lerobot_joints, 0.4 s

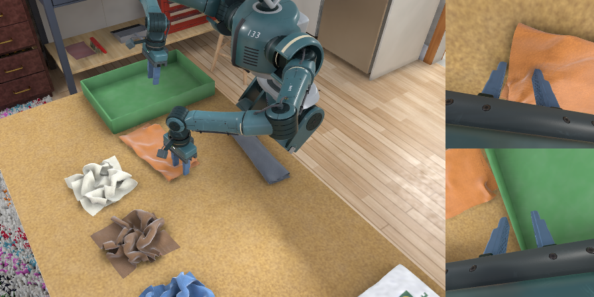R joints 110 34 -97 110 -82 87 75, 435 -102 153, 17 -1 -99, -1 -100 1, 36. L joints 93 46 -102 94 -87 77 60, 495 220 16, 1 -5 -100, 22 -97 5, 42. Torso joints 274. Base. Camera 868 1104 999, -37 -62 -69, -86 51 1
{"right_j1.pos": 110.2, "right_j2.pos": 33.7, "right_j3.pos": -96.8, "right_j4.pos": 109.7, "right_j5.pos": -82.1, "right_j6.pos": 86.7, "right_j7.pos": 75.5, "right_grip.pos": 32, "left_j1.pos": 92.6, "left_j2.pos": 45.7, "left_j3.pos": -101.8, "left_j4.pos": 93.9, "left_j5.pos": -87.1, "left_j6.pos": 77.4, "left_j7.pos": 60.4, "left_grip.pos": 38, "t1.pos": 273.9, "forward.pos": 0.0, "left.pos": 0.0, "turn_left.pos": 0.0}

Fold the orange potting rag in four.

{"right_j1.pos": 110.2, "right_j2.pos": 33.7, "right_j3.pos": -96.9, "right_j4.pos": 109.6, "right_j5.pos": -82.1, "right_j6.pos": 86.7, "right_j7.pos": 75.4, "right_grip.pos": 32, "left_j1.pos": 92.2, "left_j2.pos": 45.3, "left_j3.pos": -101.9, "left_j4.pos": 93.6, "left_j5.pos": -87.5, "left_j6.pos": 77.0, "left_j7.pos": 60.6, "left_grip.pos": 35, "t1.pos": 273.8, "forward.pos": 0.0, "left.pos": 0.1, "turn_left.pos": 0.0}
